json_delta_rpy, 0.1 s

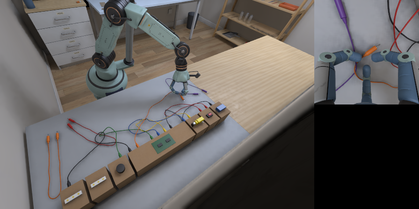R 488 277 21, 36 -8 -93, 27 -95 18, 24, tips 0 -20 133, 17 10 132, -18 10 132. Base. Camera 885 -189 636, -50 38 -78, 54 84 6

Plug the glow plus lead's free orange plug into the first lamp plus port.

{"arm": {"position": {"x": 2.0, "y": -0.5, "z": -5.3}}}
